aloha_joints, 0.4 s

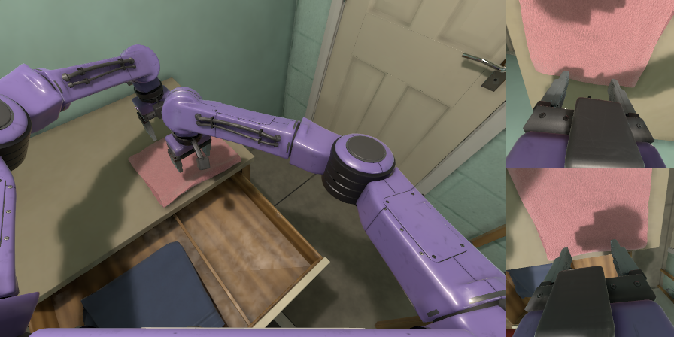R joints 83 -10 92 59 -76 -93 58, 530 167 909, 17 14 -97, 64 -77 0, 76. L joints 107 25 45 57 -30 -83 -97, 646 266 907, 0 0 -100, -64 77 0, 76. Torso joints 738. Base. Head 0 55. Camera 122 0 1443, 57 0 -82, 0 -100 0
[1.873, 0.430, 0.783, 0.990, -0.528, -1.445, -1.697, 0.81, 1.452, -0.181, 1.603, 1.027, -1.324, -1.624, 1.013, 0.81, 0.738, 0.000, 0.000, 0.000, 0.002, 0.960]

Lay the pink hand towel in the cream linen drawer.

[1.886, 0.437, 0.795, 0.997, -0.529, -1.466, -1.684, 0.81, 1.462, -0.178, 1.616, 1.033, -1.313, -1.644, 1.021, 0.81, 0.715, 0.000, 0.000, 0.000, 0.002, 0.959]
